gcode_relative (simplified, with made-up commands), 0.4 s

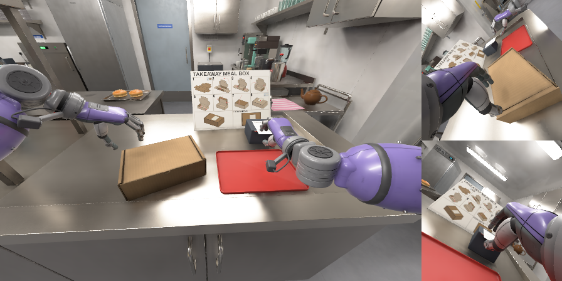R 554 -315 1005, 72 -14 -69, 67 -12 73, 30, tips 15 24 125, 21 69 126, 4 69 125, -12 70 122. L 603 142 1025, 16 -11 -98, -22 96 -14, 60, tips 15 -9 124, 21 -85 125, 4 -84 125, -13 -85 121. Base. Head -14 34. Camera 188 -22 1274, 80 -20 -56, -25 -97 0

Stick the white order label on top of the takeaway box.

T1 G91 G1 X0.6 Y-33.3 Z-9.7 A-0.4 B-4.1 C-2.5 S30.2
T2 G91 G1 X0.0 Y0.0 Z0.0 A0.0 B0.0 C0.0 S60.4
